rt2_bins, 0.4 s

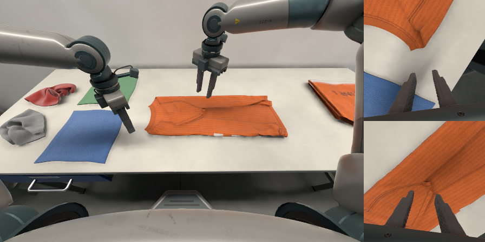R 576 -101 931, -1 -1 -100, -73 -69 1, 48. L 407 209 898, -12 -4 -99, -78 -61 12, 37. Base. Head 0 52. Camera 130 1 1289, 61 0 -79, 0 -100 0

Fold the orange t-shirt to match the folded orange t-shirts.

0 152 180 123 128 128 177 154 139 107 124 134 122 183 175 128 128 128 128 128
